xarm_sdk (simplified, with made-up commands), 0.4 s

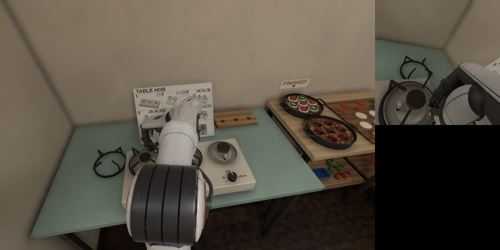R 576 18 136, -5 14 -99, 70 71 7, 4, tips 21 53 176, 31 79 178, 8 78 178, -15 61 79, -31 60 72. Base. Camera 9 -21 762, 73 -15 -67, -21 -98 0
arm.set_servo_cartesian([576.5, 18.4, 135.9, 176.1, -7.7, 135.8])
arm.set_gripper_position(26)
arm.move_thumb(20.7, 52.9, 176.2)
arm.move_index(31.5, 78.6, 178.4)
arm.move_middle(8.0, 78.2, 177.5)
arm.move_ring(-14.5, 61.4, 79.4)
arm.move_little(-31.4, 59.9, 72.3)
base.move(0.0, 0.0, 0.0)

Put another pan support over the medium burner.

arm.set_servo_cartesian([576.6, 18.5, 135.6, 176.1, -7.8, 135.8])
arm.set_gripper_position(136)
arm.move_thumb(20.6, 44.6, 176.2)
arm.move_index(32.3, 87.9, 178.4)
arm.move_middle(8.0, 87.5, 177.6)
arm.move_ring(-14.5, 58.8, 86.5)
arm.move_little(-30.8, 56.9, 78.8)
base.move(0.1, -0.1, 0.0)
